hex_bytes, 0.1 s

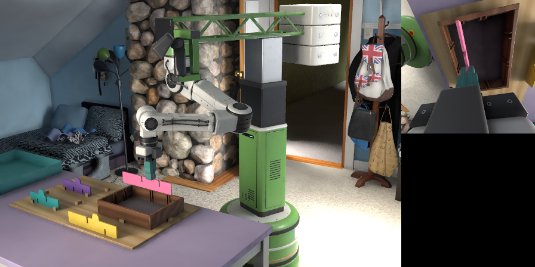R -201 640 1736, 0 100 1, -58 0 -81, 4. Base. Camera 1526, -1 27 96, 100 3 0

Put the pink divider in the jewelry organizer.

7FD7FE80B800800800FFF800800800
